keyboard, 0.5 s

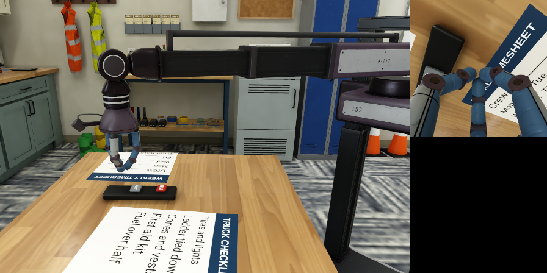R -206 305 699, 0 100 0, 6 0 100, 5, tips 0 -12 147, 9 5 147, -8 4 147. Camera 1260, 0 31 95, 100 -1 0

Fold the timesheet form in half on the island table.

> d19 s17 q1 z66 thumb 0 -28 0 index 25 14 0 middle -24 14 0
